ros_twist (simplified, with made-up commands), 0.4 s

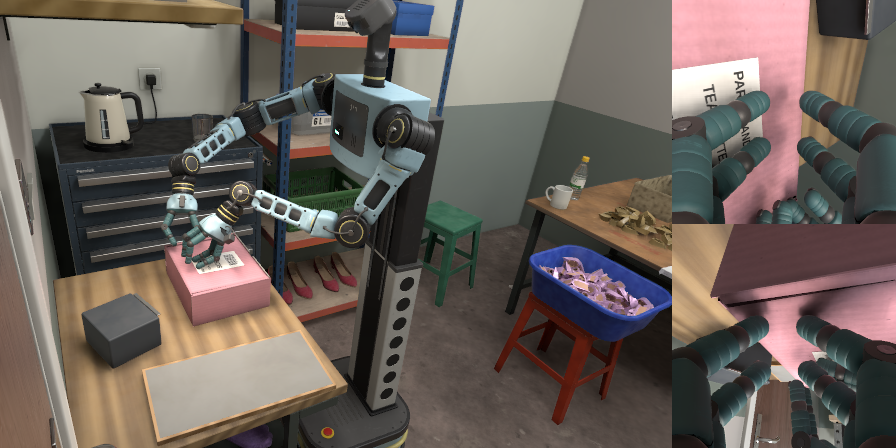R 586 -56 120, 19 54 -82, -97 21 -8, 17, tips 18 -17 131, 19 16 130, -19 18 131, -19 -18 131. L 571 41 118, 64 6 -76, 76 7 65, 18, tips 19 18 131, 19 -17 131, -19 -18 131, -19 18 131. Base. Camera 769 1182 823, -43 -78 -45, -90 43 9

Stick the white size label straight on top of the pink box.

right_twist: {linear: {x: 0.000, y: 0.000, z: 0.000}, angular: {x: 0.00, y: 0.00, z: 0.00}}
right_gripper: {position: 0.019}
right_thumb: {thumb_x: 0.000, thumb_y: 0.000, thumb_z: 0.000}
right_index: {index_x: 0.000, index_y: 0.003, index_z: 0.001}
right_middle: {middle_x: 0.000, middle_y: 0.000, middle_z: 0.000}
right_ring: {ring_x: 0.000, ring_y: 0.000, ring_z: 0.000}
left_twist: {linear: {x: -0.124, y: -0.010, z: -0.005}, angular: {x: 0.00, y: 0.00, z: 0.00}}
left_gripper: {position: 0.020}
left_thumb: {thumb_x: 0.000, thumb_y: 0.000, thumb_z: 0.000}
left_index: {index_x: 0.000, index_y: -0.003, index_z: 0.001}
left_middle: {middle_x: 0.000, middle_y: 0.000, middle_z: 0.000}
left_ring: {ring_x: 0.000, ring_y: 0.000, ring_z: 0.000}
cmd_vel: {linear: {x: 0.000, y: 0.000}, angular: {z: 0.000}}
